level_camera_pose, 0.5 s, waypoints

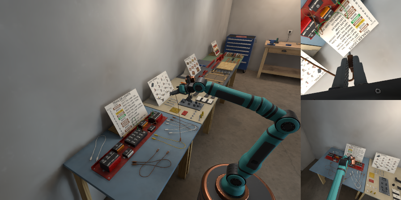R 157 608 1165, -76 50 42, -65 -48 -59, 11. Base. Camera 1859, -1 49 87, 100 1 0
R539652541424550542435452441011 B500500500

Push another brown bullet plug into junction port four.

R502688540431560540437477426000
